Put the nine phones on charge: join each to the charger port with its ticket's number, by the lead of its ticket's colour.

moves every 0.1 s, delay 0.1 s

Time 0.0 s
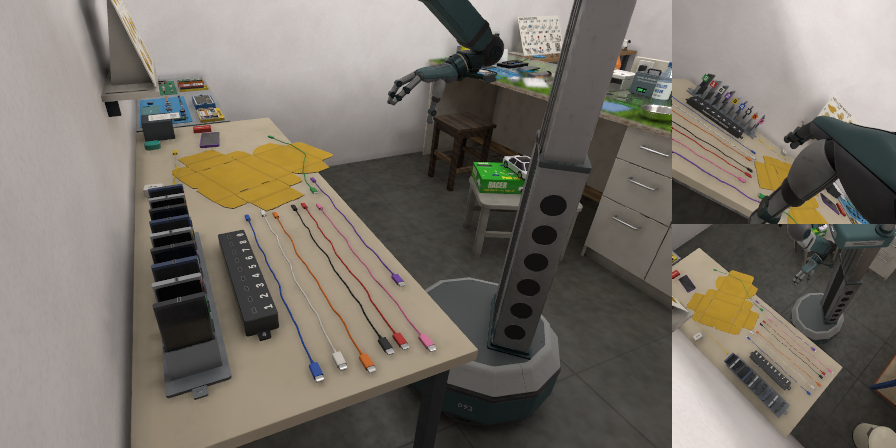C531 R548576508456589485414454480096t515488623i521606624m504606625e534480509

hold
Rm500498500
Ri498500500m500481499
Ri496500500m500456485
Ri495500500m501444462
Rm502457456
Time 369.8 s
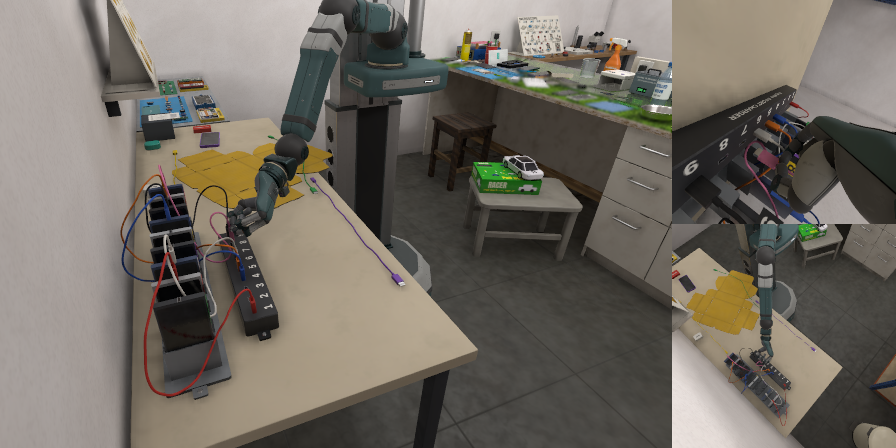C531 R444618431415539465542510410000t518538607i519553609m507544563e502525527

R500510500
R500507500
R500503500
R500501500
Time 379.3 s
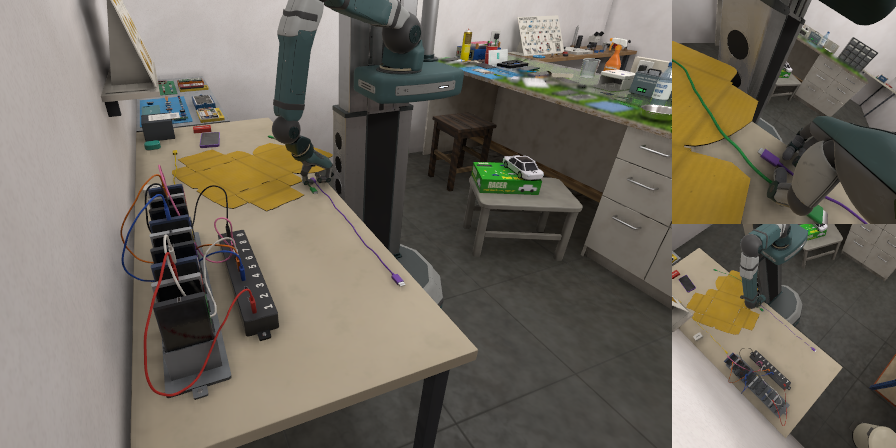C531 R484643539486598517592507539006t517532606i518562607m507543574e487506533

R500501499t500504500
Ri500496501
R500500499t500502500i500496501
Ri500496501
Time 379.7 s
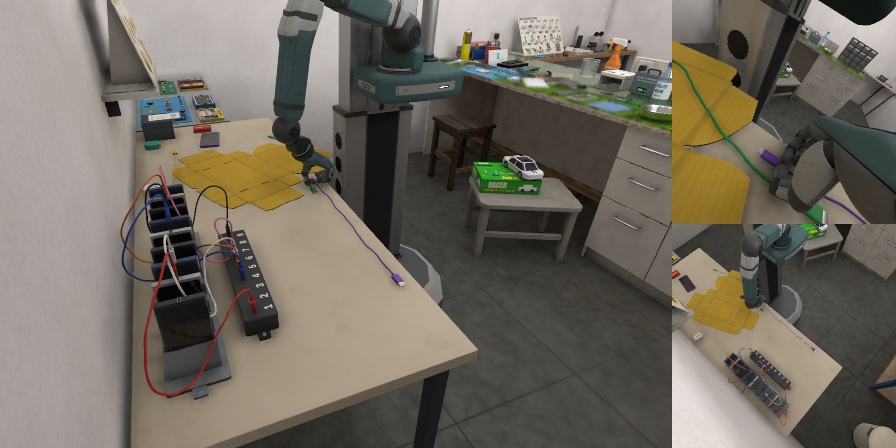C531 R484642539486598517592507539000t517536607i519556608m507543574e488506533

Rt500497500i500495500
Rt500500499i500498499
Rt501506496i501494496m500500499
R500501500t501505497i501498497
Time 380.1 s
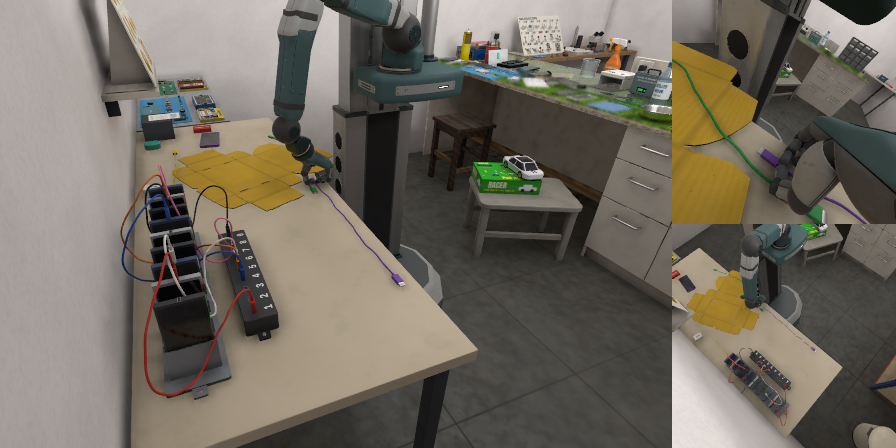C531 R484643539486598517592507539000t517536606i519553607m507543574e488506533

R500501500t500499500i499505500m499500500
R500501500t500495502i499509501m499500501
R500501500t500502500i500498500
Rm500500499
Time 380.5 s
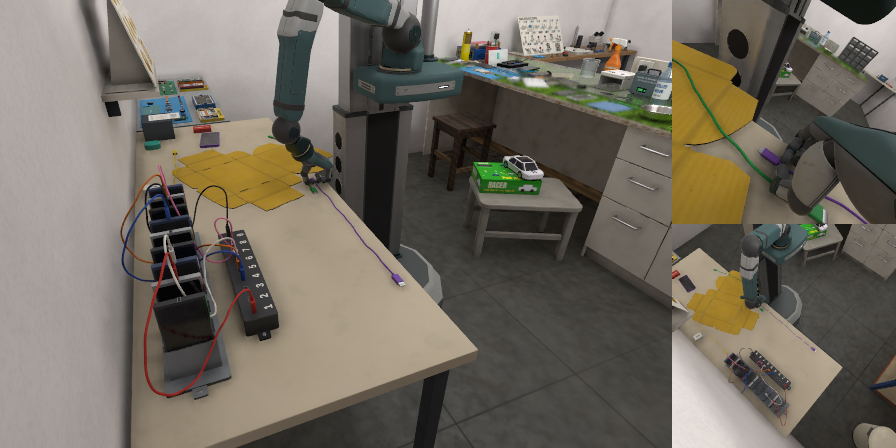C531 R484643539486598517592507539000t518535606i519557606m506543574e487506533

Rt501505498i501494499m500500498
Rt500503499i500497500m500500498
Rt500502499
hold
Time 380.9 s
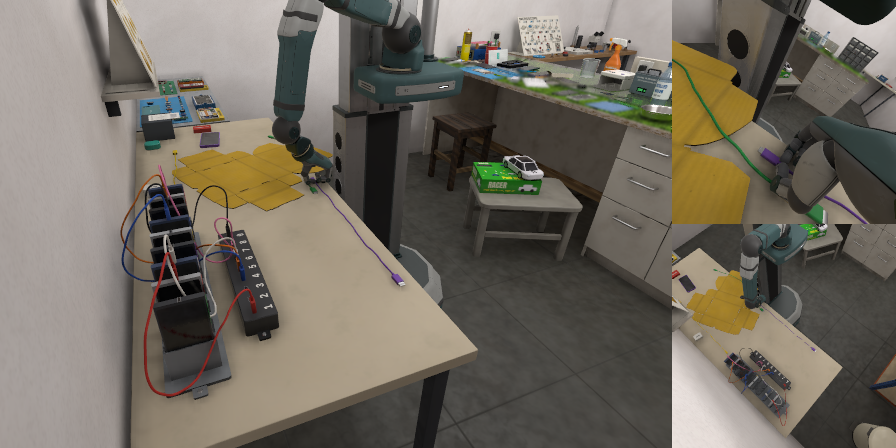C531 R484643539486598517592507539000t518538605i519553607m506543572e487506533

hold
R500500500t500503499i500497499m500500499
Ri501496499
Rt501504498i501496498
Rt501505498i501495498
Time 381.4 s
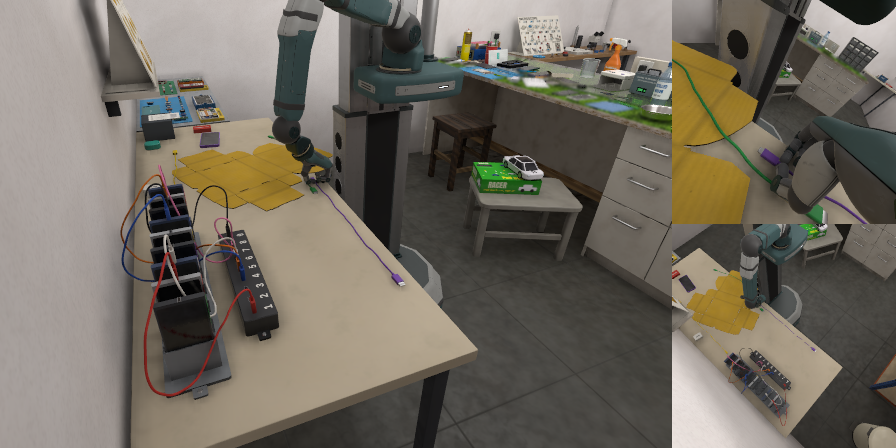C531 R484643539486598517592507539000t518538606i519553607m506543571e488506533

Rt501506497i501495497
Rt500504498i500497498
Rt500499500i499503500m500500502
Rt500495500i499508500
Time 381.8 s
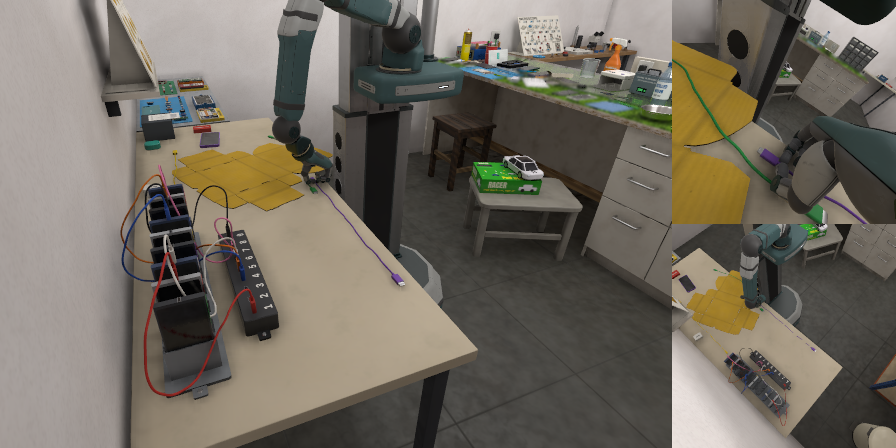C531 R484643539486598517592507539000t518538606i519553607m506543571e488506533

Rt500494501i499509501m500500502
Rt500494501i499509501m500500502
Rt500497501i499507502
hold
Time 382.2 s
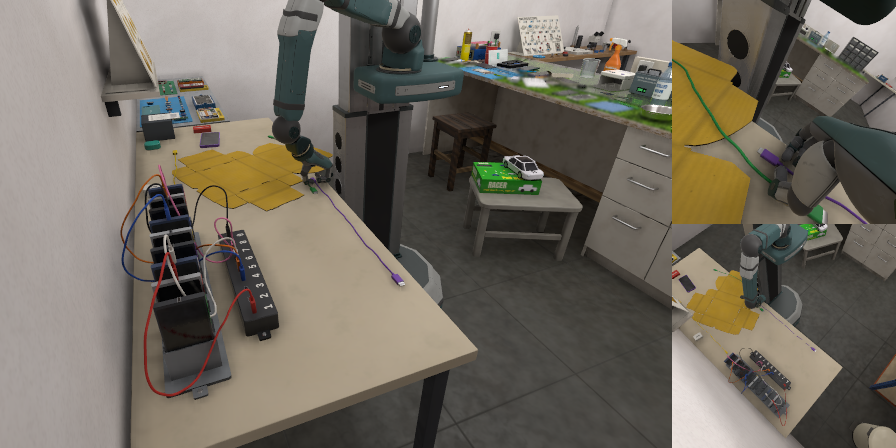C531 R484643539486598517592507539005t518532606i518561607m506543573e488506533

Ri499504501
R500497500
R500491500i499503502
R498479498500501501500i500499501
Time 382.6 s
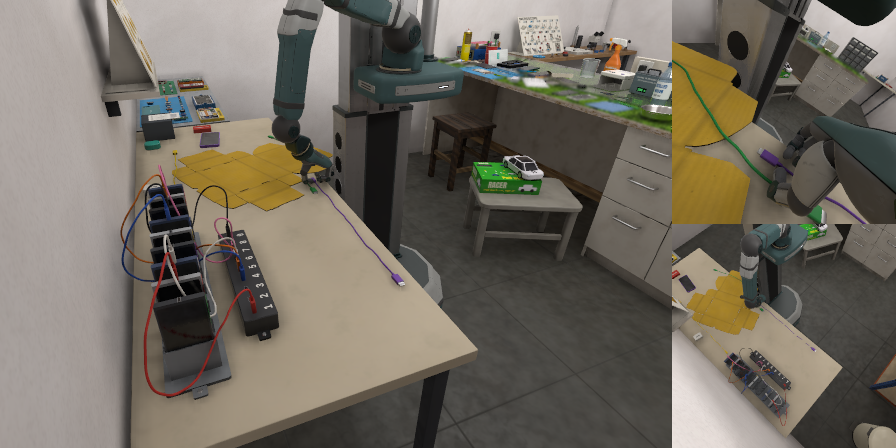C531 R484641539486598517592507539007t518532607i518565608m506543574e488506533

R495468497500502502500i500497500
R494465493502508507500
R495468488504515513500
R496476485504520517500
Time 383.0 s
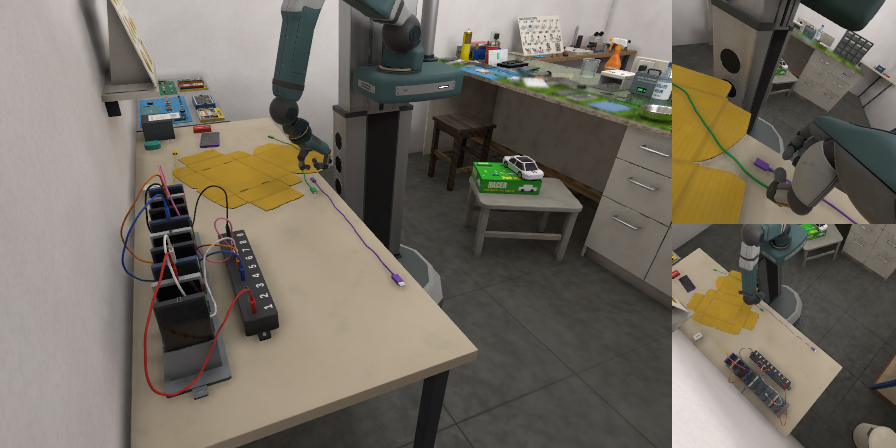C531 R482627536477595521595516528007t518531607i518563608m506543574e494492537

R497484485503523518500
R496487486502524517500
R496488486501525516500
R496488487500526516500
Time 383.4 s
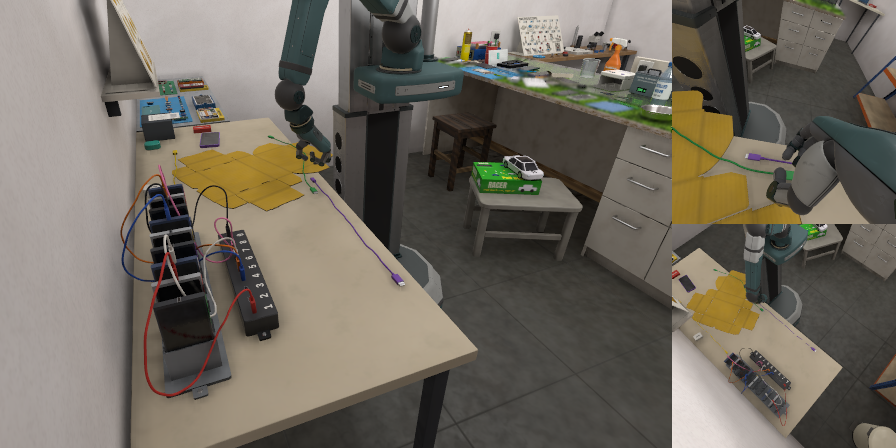C531 R480621530464587533593538500007t518531607i518563608m506543574e499487537

R496488487499526515500
R495488487498526513500
R495488488497527513500
R495489488496527512500
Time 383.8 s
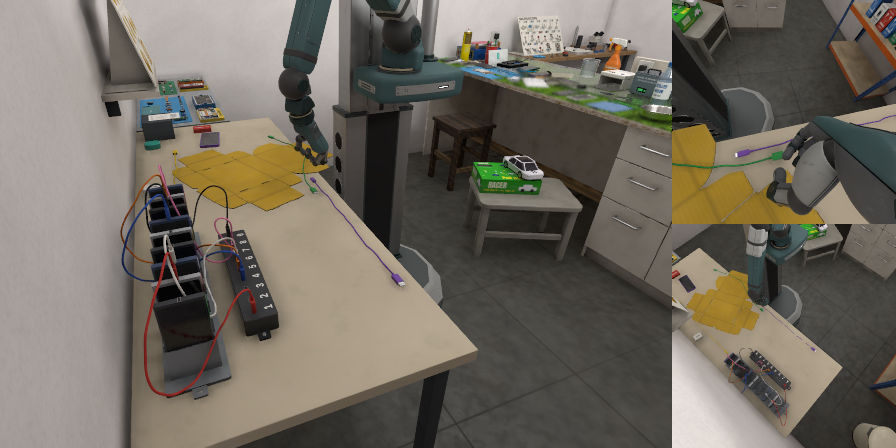C531 R478615524463580547572557461007t518531607i518563608m506543574e505480539

R495489488495527511500
R496491488494528510500
R497492489493528509500
R498495490493528508500
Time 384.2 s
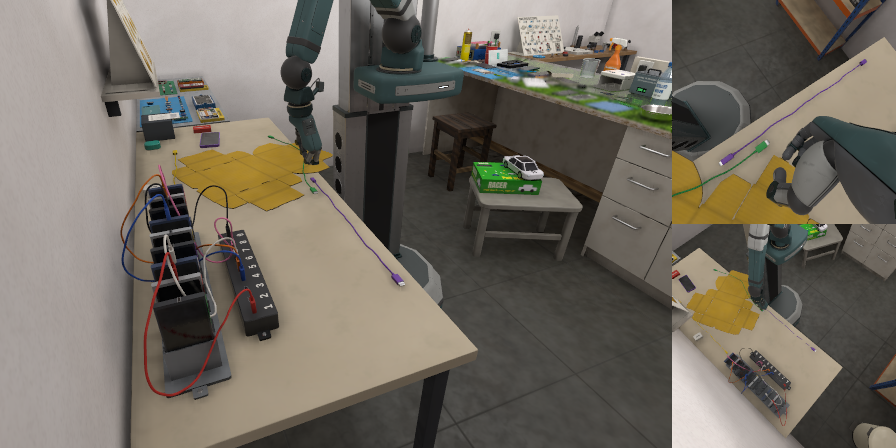C531 R477611520471579554545561435007t518531607i518563608m506543574e508477542

R499497490492528507500
R500499491491527506500
R501500492490527506500
R502503492490528505500
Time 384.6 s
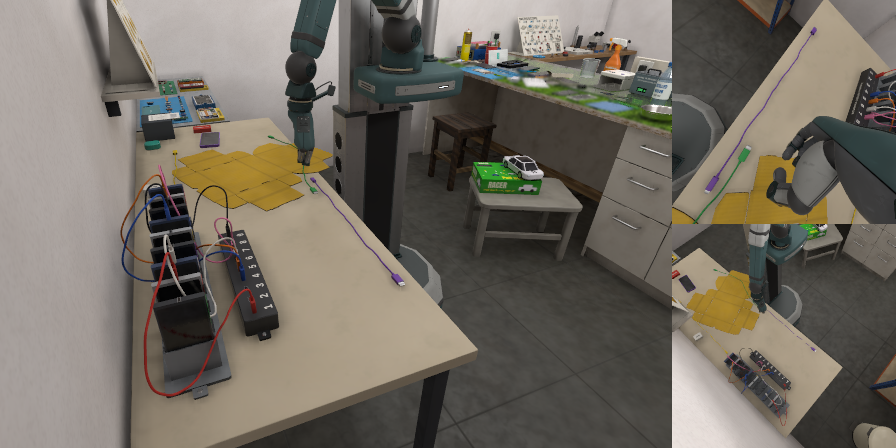C531 R477610516485583553507554416007t518531607i518563608m506543574e510474544

R503505493489527504500
R504507493488527503500
R504507493487527503500
R505508494486526502500
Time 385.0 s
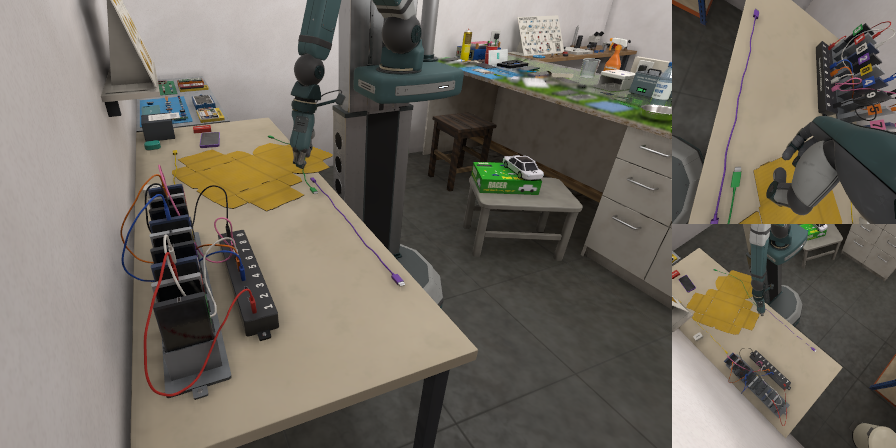C531 R479613512502592539464537414007t518531607i518563608m506543574e510474544

R505508495486526501500
R505508495485526500500
R505508495484525499500
R506508495483525499500
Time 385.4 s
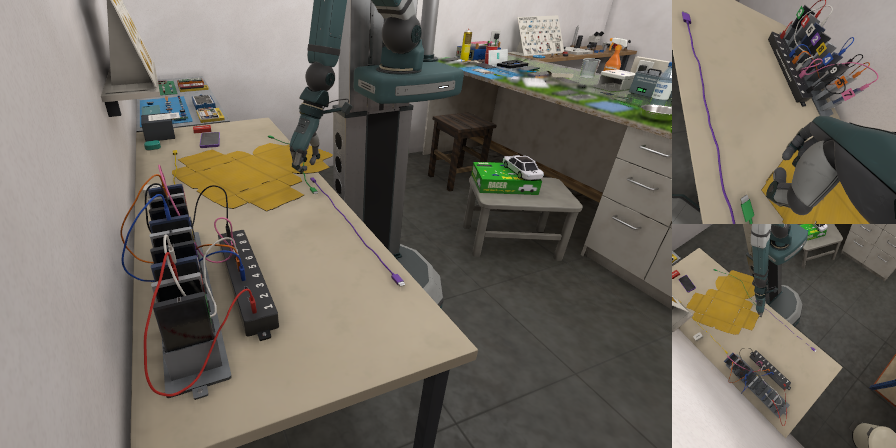C531 R481616509512598518436521426007t518531607i518563608m506543574e510475543

R506508495483524498500
R505509495483523497500
R505509496483521497500
R504507497485517497500
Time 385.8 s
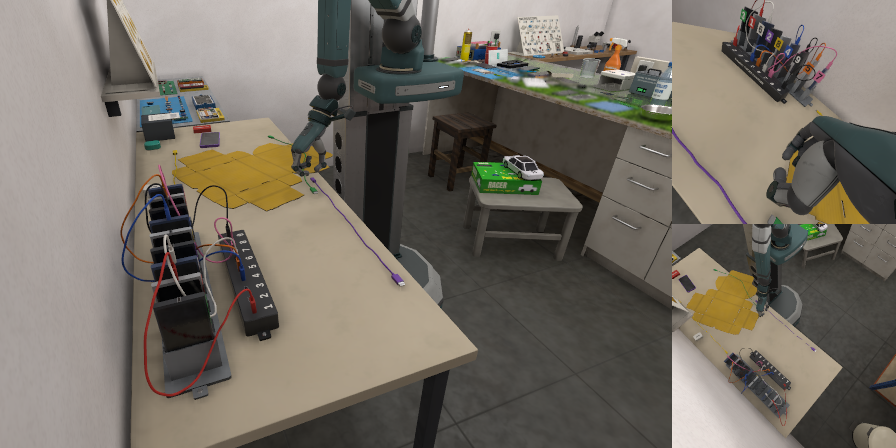C531 R484620506517598488415508449007t518531607i518563608m506543574e507479540

R504505497489512497500
R502503498494507498500
hold
hold
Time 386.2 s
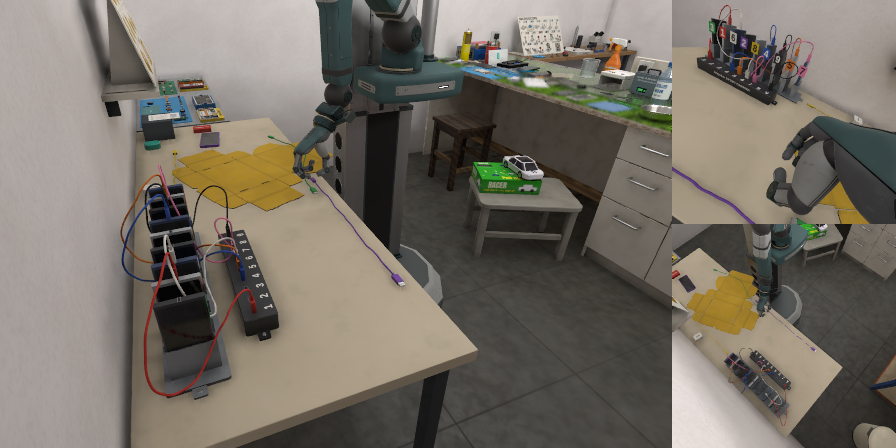C531 R485622504517594472408505462007t518531607i518563608m506543574e504484536

hold
B504500501
B513500502
B525500503
B536500504
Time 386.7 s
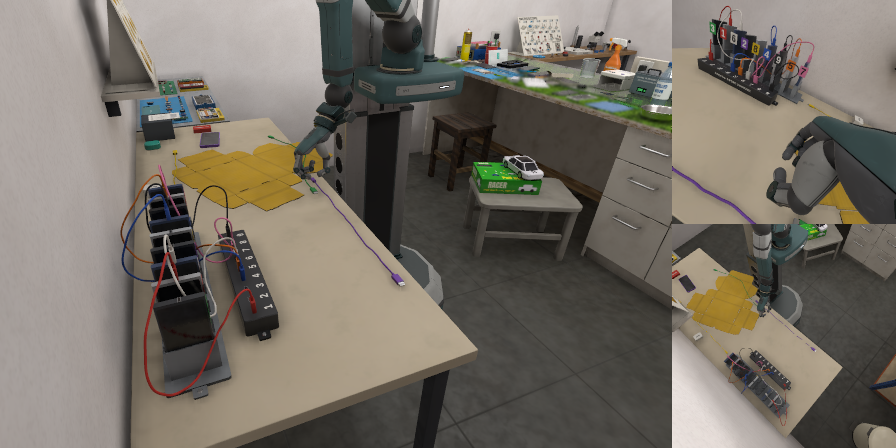C531 R487622501517594472408505461007t518531607i518563608m506543574e506484531

B545500505
B552500507
B558500508
B564501508
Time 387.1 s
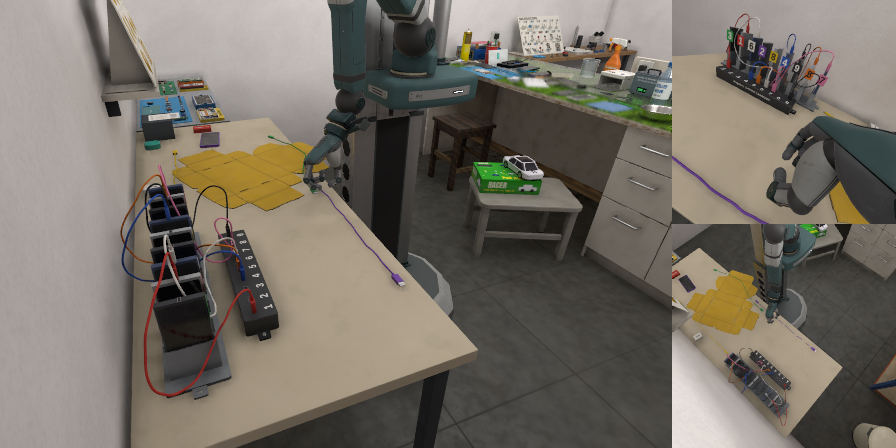C531 R495622485518594472408505460007t518531607i518563608m506543574e513484517

B566501508
B567501507
B566500506
B563500507
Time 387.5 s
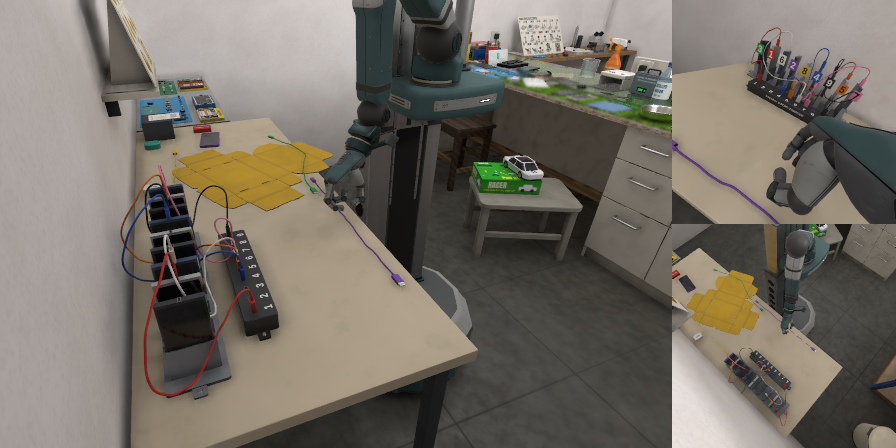C531 R509622457518595473409505458007t518531607i518563608m506543574e526484490

B557500507
B551500507
R500500501499500500500 B543500506
B533500505
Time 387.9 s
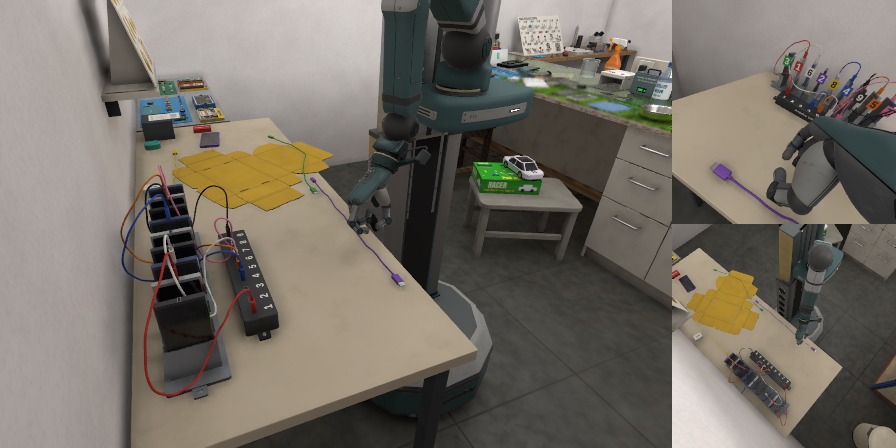C531 R521622434519595473410505456007t518531607i518563608m506543574e538484467

B522500503
B511500501
hold
R500499501
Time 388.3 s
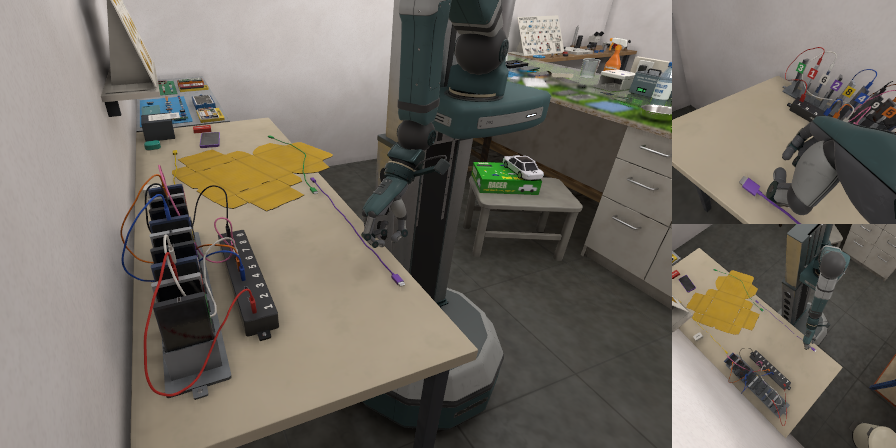C531 R527622423519594473411505455007t518531607i518563608m506543574e544484457

hold
hold
R501502500
R503510500
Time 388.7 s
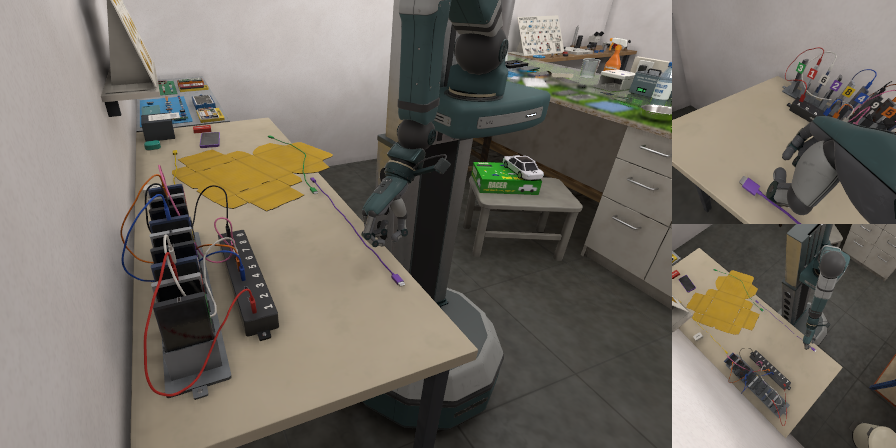C531 R527622424519594473411505455007t518531607i518563608m506543574e543484457

R506519500500499500500
R508527500500498500500
R509531500500498500500
R506529500
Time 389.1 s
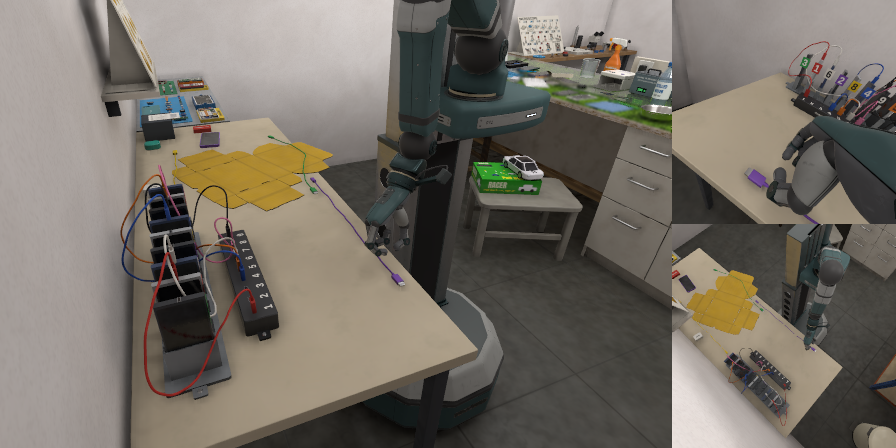C531 R529629424519594473411505454007t518531607i518563608m506543574e541491452

R503524500
R501518500
R500514500
R500510500
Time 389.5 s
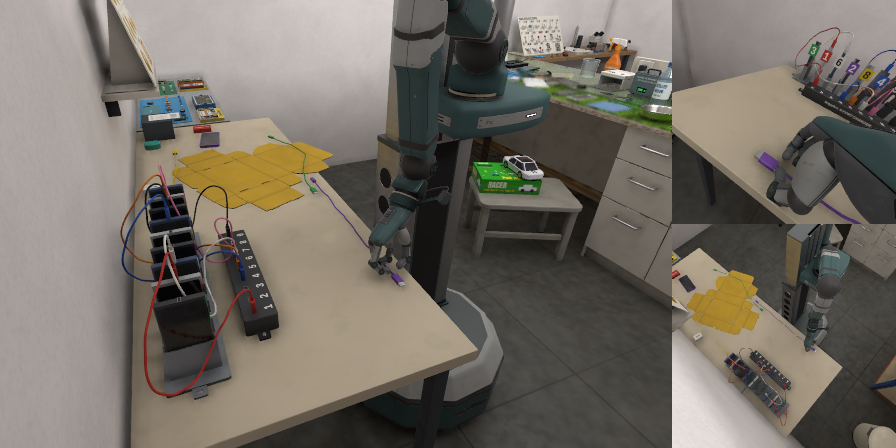C531 R531641424520594473412505453007t518531607i518563608m506543574e537504445

R500506500
R500502500
hold
hold
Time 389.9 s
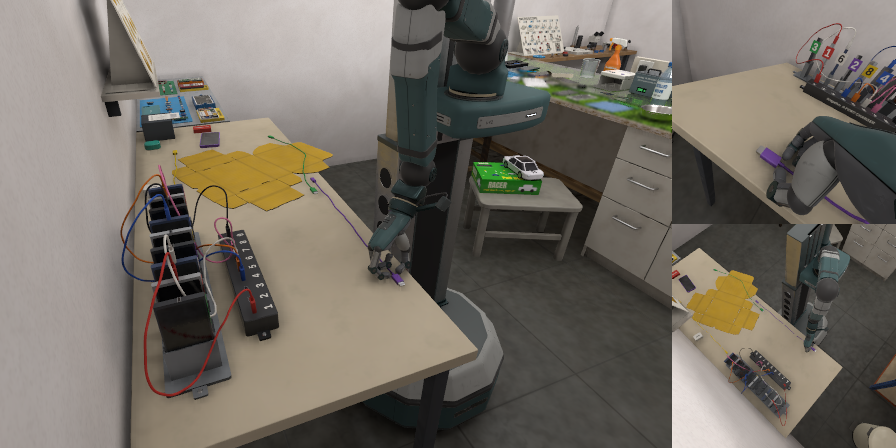C531 R531643424519594473412505453006t518531607i518562607m506543574e537505445

Rt500504500i501495501
hold
hold
Rt500502500i500495500
Rt500502500i500495500
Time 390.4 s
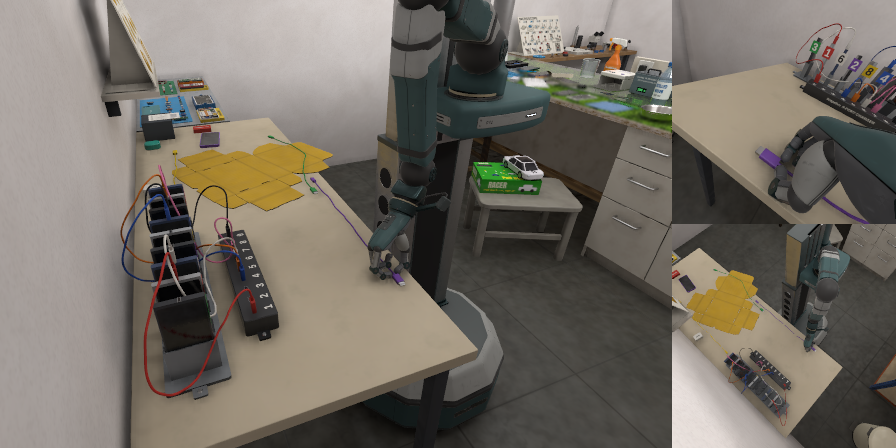C531 R531643424519594473412505453000t518535607i519557608m506543574e537505445

Rt500498499i500499499
Rt501510494i502490494m500500499
Rt502521486i504481486m500500497
R500499500t503524484i505479484
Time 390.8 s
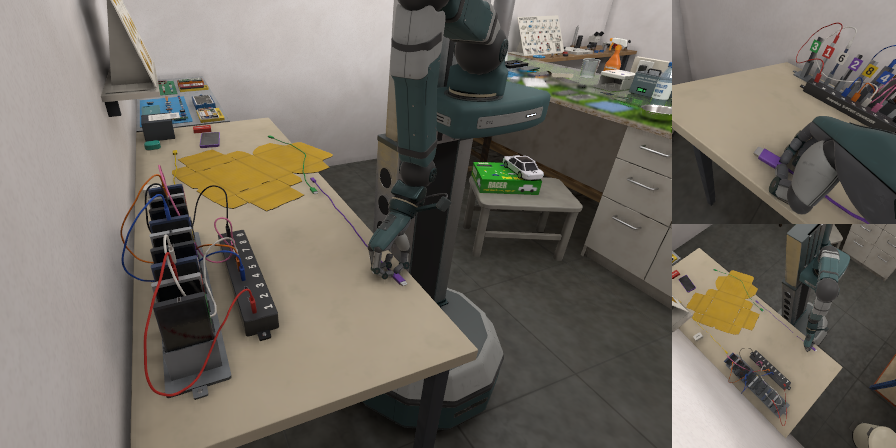C531 R531643424520594473412505453000t518538605i519553606m506543573e537506445

Rt503519488i504482487m500500497
Rt502516491i503484490m500500497
R500500500t502512493i503487492m500500497
Rt502513493m500500497
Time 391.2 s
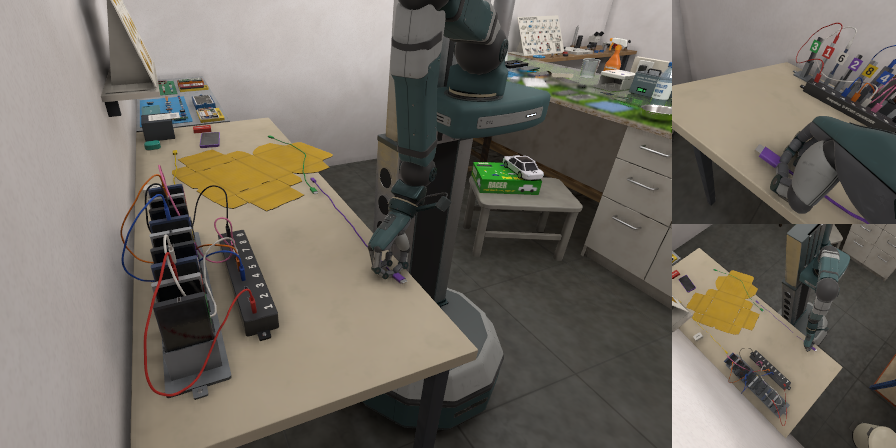C531 R531643424520594473412505453000t518539606i519553608m506543569e537505445

Ri503486491m500500497
hold
Rt501514492m500500497
hold
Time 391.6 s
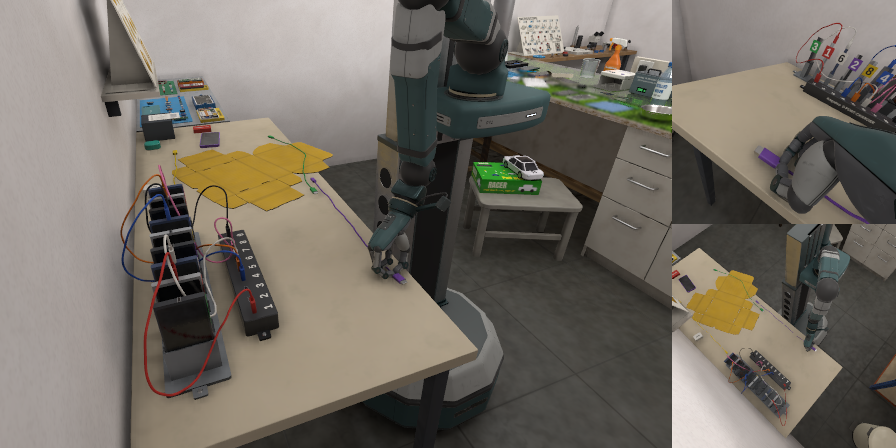C531 R531643424520594473412505453000t518538606i519552608m506543566e537505445

hold
Rm500501498
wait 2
R500499500
R500497500
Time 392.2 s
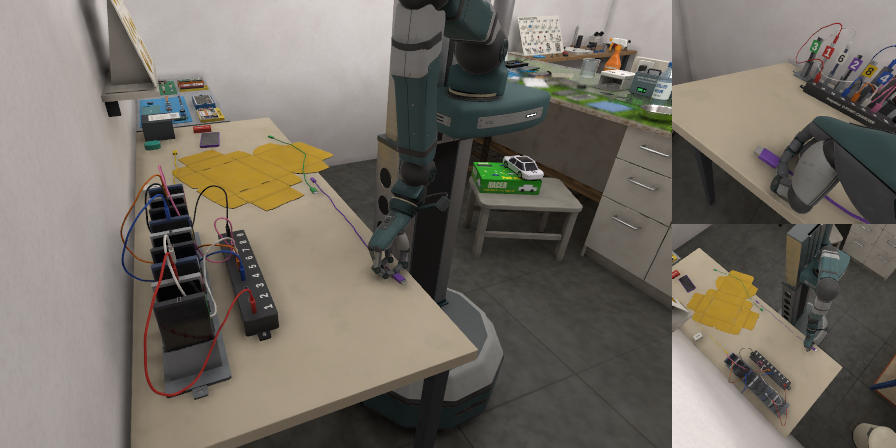C531 R531642424520594473412505453000t518538606i519552608m506544563e537505445

R500495500
R500490500
R500485499500499500500
R501477495501495503500
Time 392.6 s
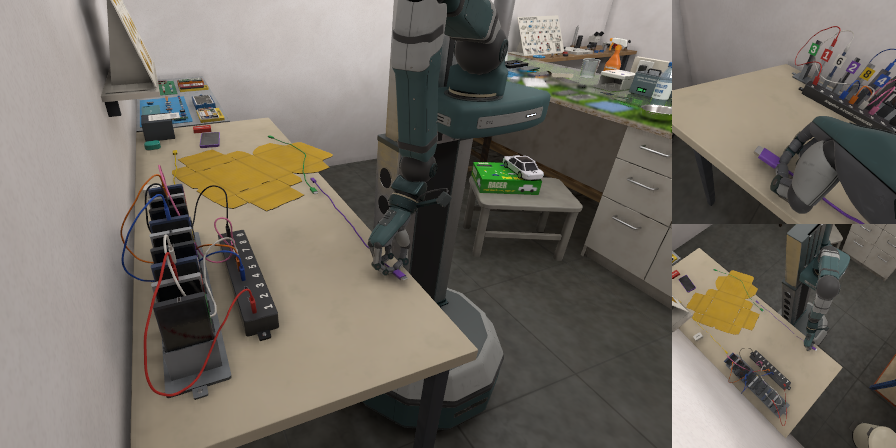C531 R531639424520594473412505453000t518538606i519552608m506544563e538503446

R503468490501489507500
R504462485501484511500
R505460482501481514500
R505464482502480516500
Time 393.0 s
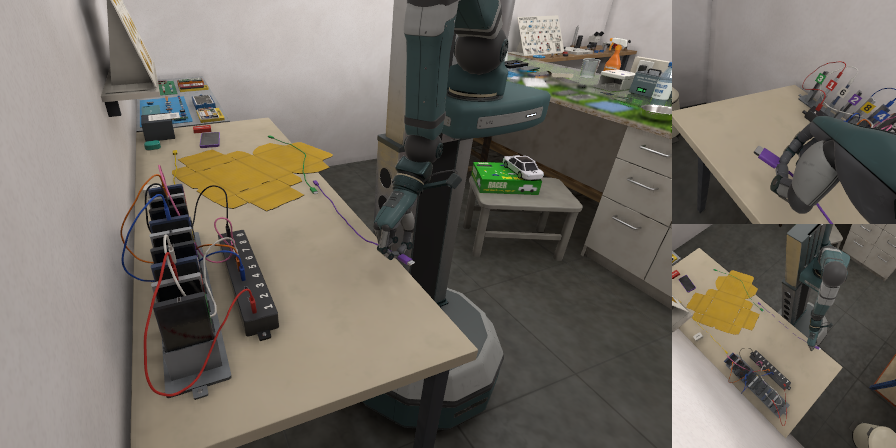C531 R532625420512597478421495438000t518538606i519552608m506544563e544490450

R505469482502480516500
R506475482502481516500
R506480483501482517500
R505485484501482518500
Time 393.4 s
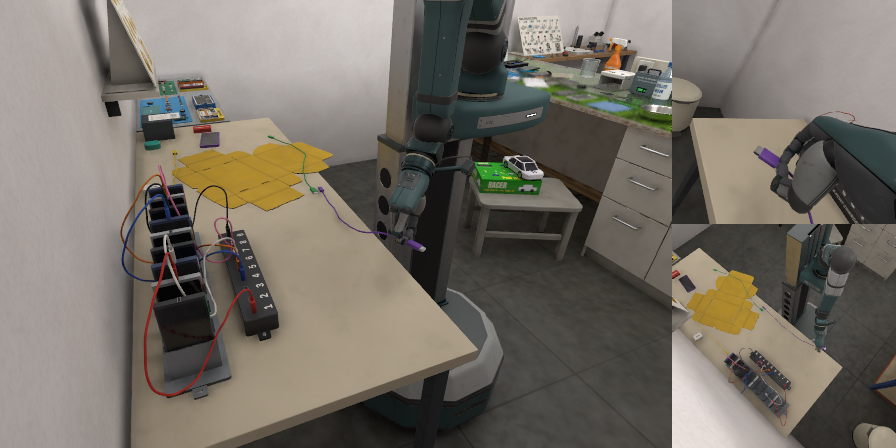C531 R533612411491598481449479416000t518538606i519552608m506544563e554479455

R505488485501482518500
R506490485501483519500
R506492486501484519500
R505493486501484520500
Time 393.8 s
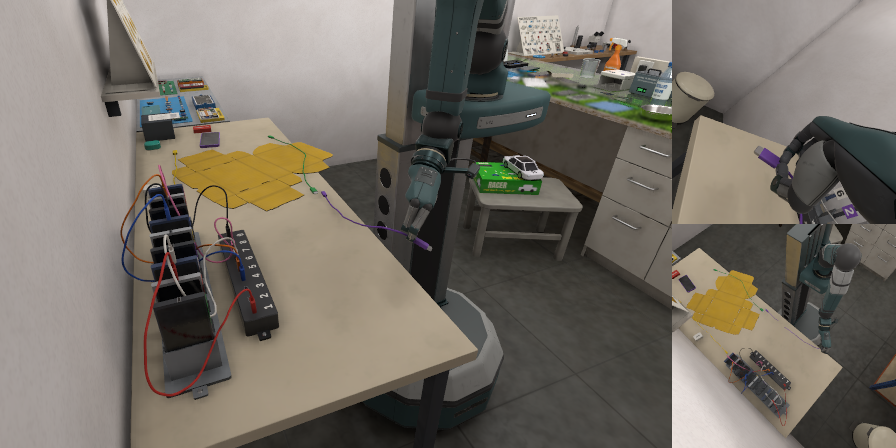C531 R535607405469592477480470407000t518538606i519552608m506544563e557478454

R505493486501485520500
R505493486501485520500
R504493486500486521500
R501493487500487522500t502515491i503486490m500501500
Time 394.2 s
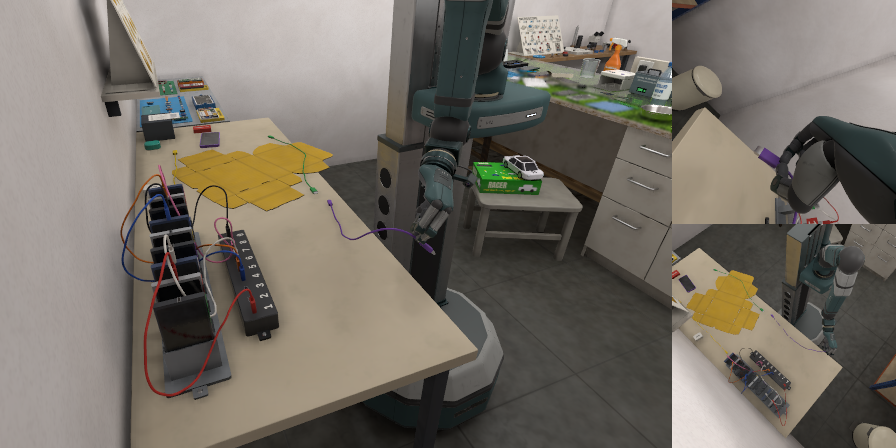C531 R535604400450582470507469405000t518538606i519552608m506544563e559480452

R498493488500488523500t502517489i504484488
R494493489501490523500t502514491i503486490
R491492489501491524500t502516490i503485489
R487492490501493524500t502514491i503486490
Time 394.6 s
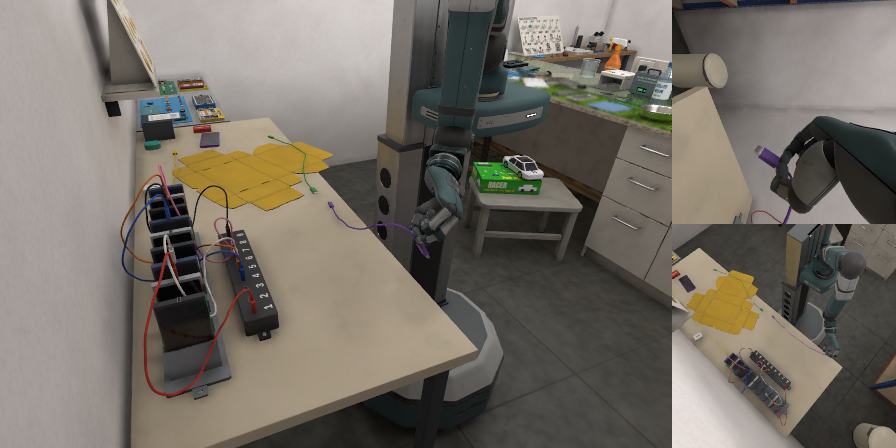C531 R532599393429558459535478409000t518538606i519552608m506545563e560484447

R484493491501494524500
R483493492500496524500
R483494494501497522500
R485495495501498518500
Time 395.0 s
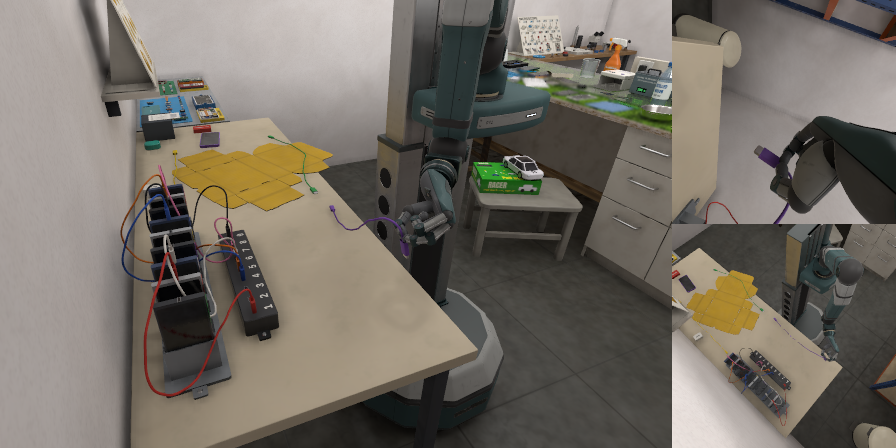C531 R526596390418534455545491411000t518538606i519552608m506545563e558487445

R489496496501499513500
R494498498500499508500
R498499500500500503500
hold
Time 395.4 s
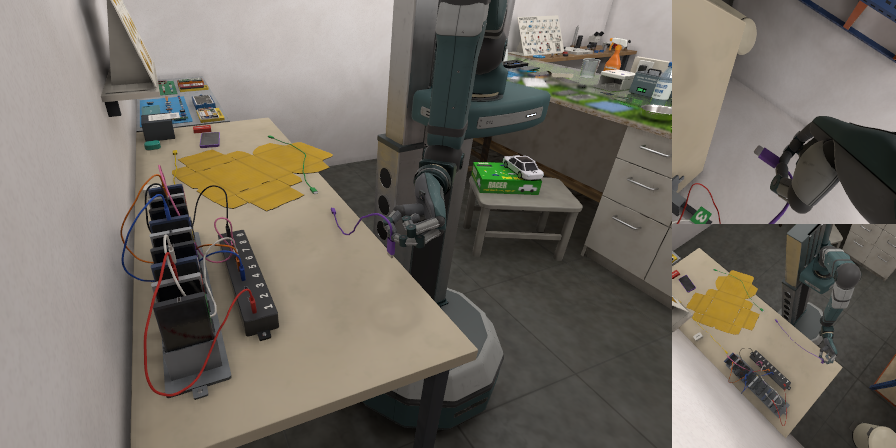C531 R522594388414520454547500412000t518538606i519552608m506545563e555491443

hold
hold
hold
B499500500
B493500499
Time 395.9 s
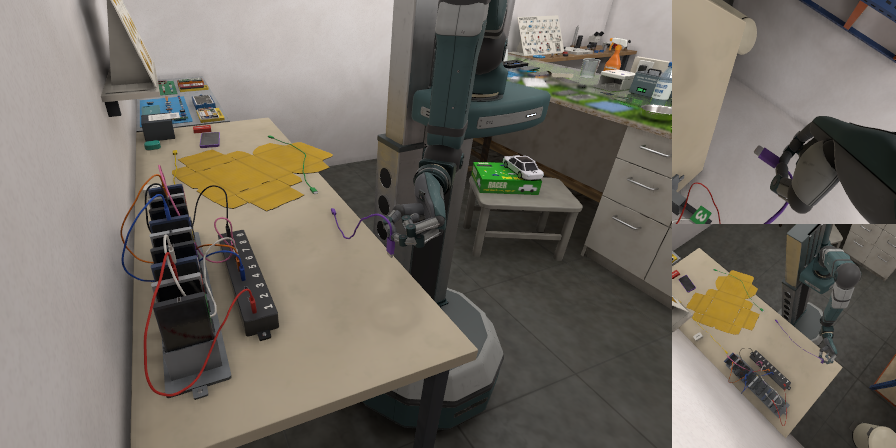C531 R522594388414520454547500412000t518538606i519552608m506545563e555491443

B481500498
B468500496
R499499502 B457500493
B448500491
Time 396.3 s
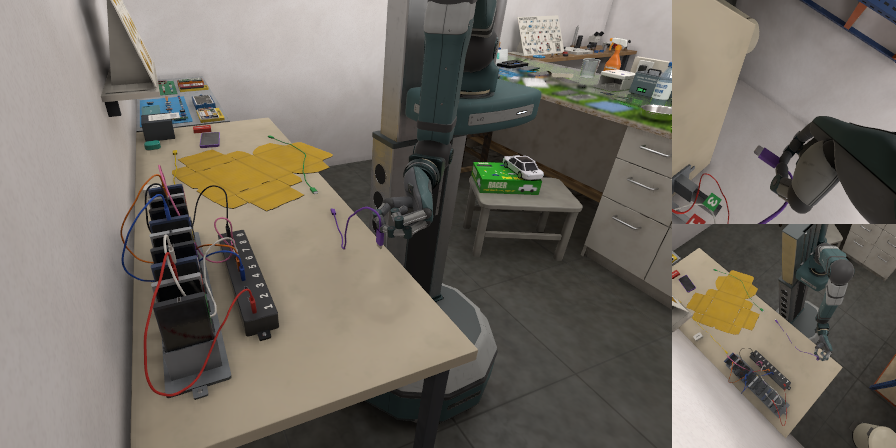C531 R517594398413520454547500411000t518538606i519552608m506545563e551491450

B441501490
B437501490
B436501492
B438500493
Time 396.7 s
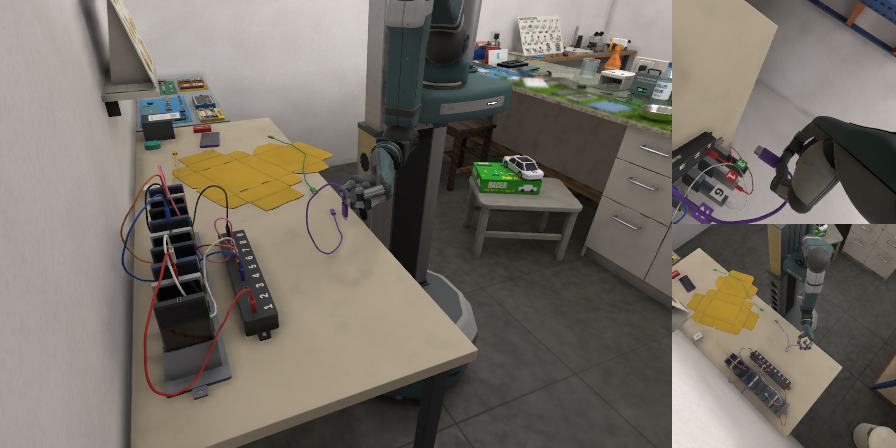C531 R500594426412520457544500410000t518538606i519552608m506545563e535491479

B442500492
B448500492
B457500492
B468500495
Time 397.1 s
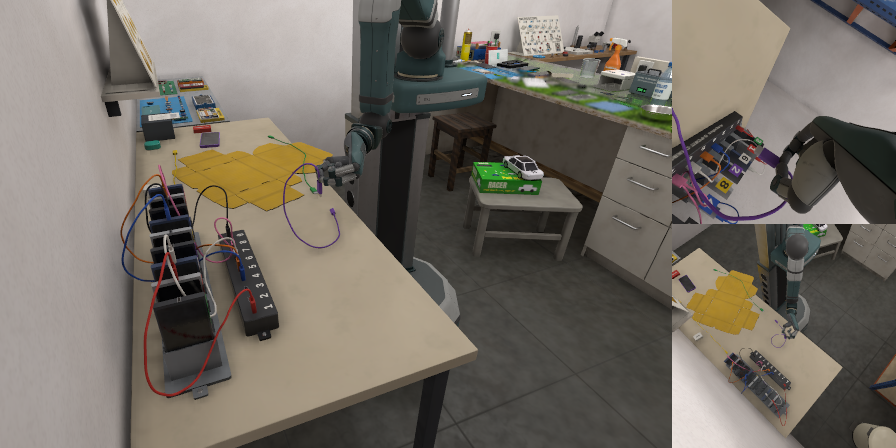C531 R489594446411520459542500409000t518538606i519552608m506545563e527491496

B480500496
hold
hold
hold
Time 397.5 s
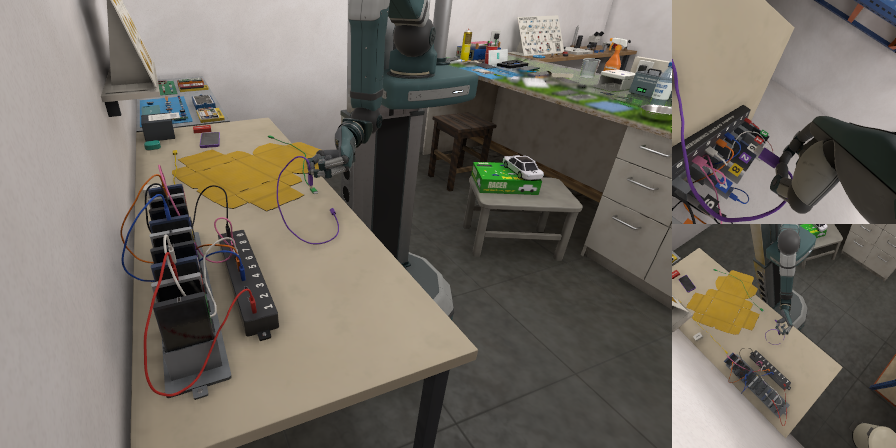C531 R485594453411520460541500409000t518538606i519552608m506545563e522491506

hold
hold
hold
hold
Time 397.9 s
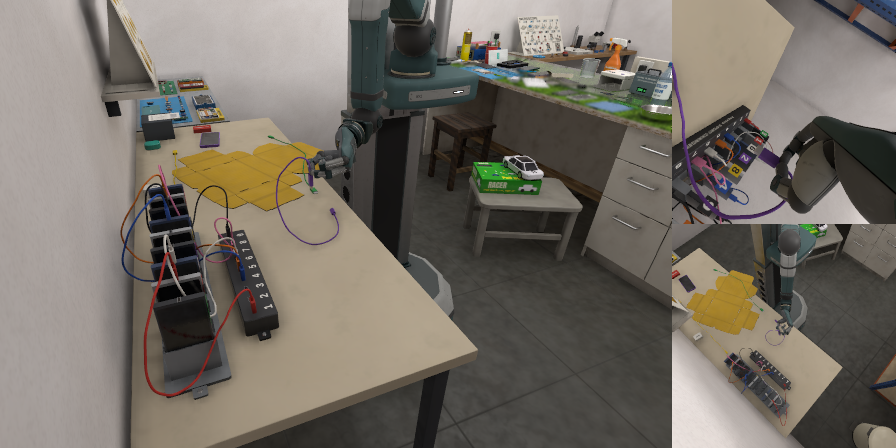C531 R485594453411520460541500409000t518538606i519552608m506545563e522491505

hold
hold
hold
hold
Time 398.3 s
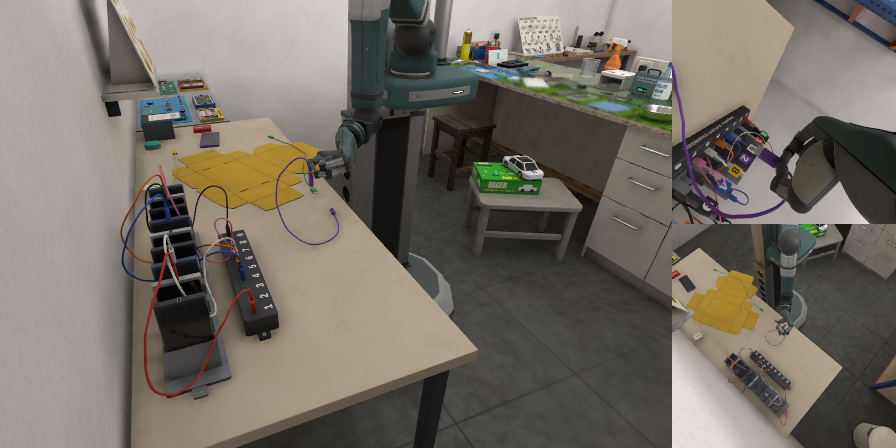C531 R485594453411520460541500409000t518538606i519552608m506545563e522491505

hold
hold
hold
hold
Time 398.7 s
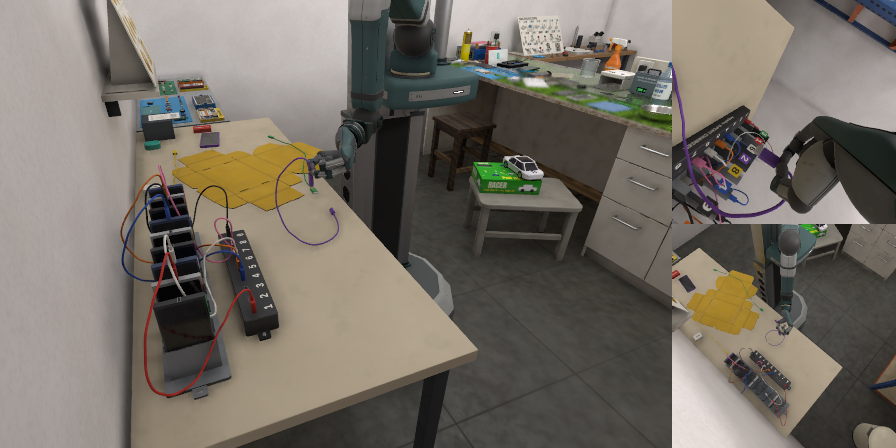C531 R485594453411520460541500409000t518538606i519552608m506545563e522491505

hold
hold
R499500498
R495500485
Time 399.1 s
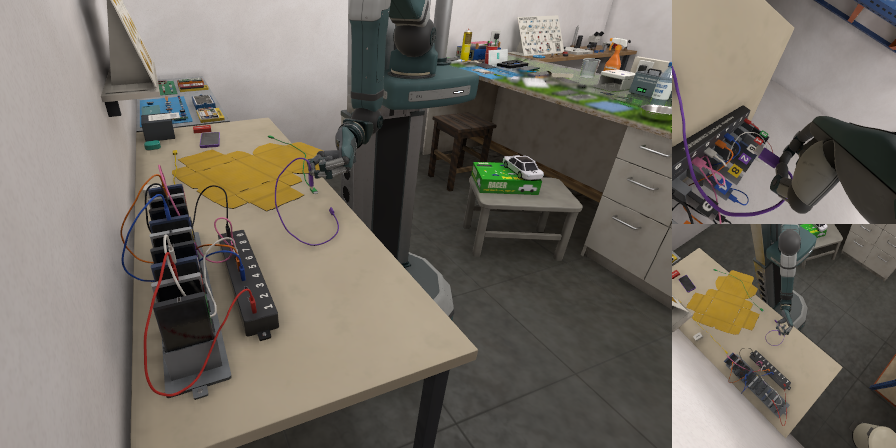C531 R485594453411520460541500409000t518538606i519552608m506545563e522491505

R490500471500499500500
R486501459501498500500
R483501451t502517489i503484488
R482500447501498500500t503520487i504481486
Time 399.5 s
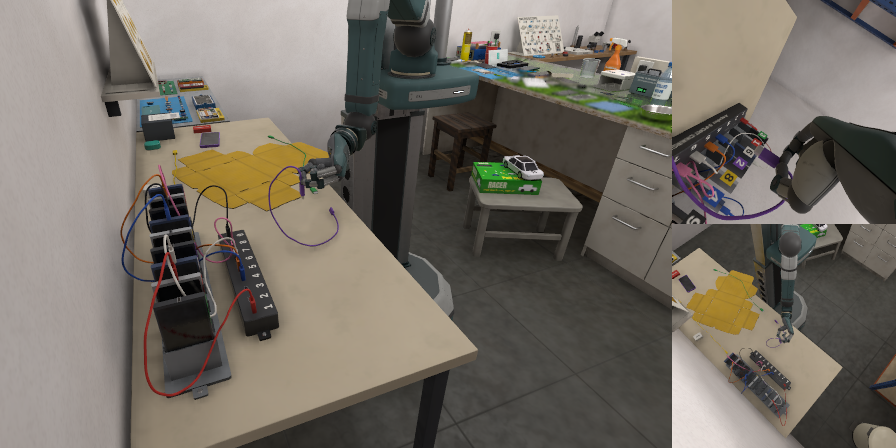C531 R479594436411520458543501410000t518538606i519552608m506545563e522494503

R482500446501498501500t503523484i505479483
R482502447t504525481i506477480
R482504447501498500500t504527479i506475477
R482510449t505528477i507474475
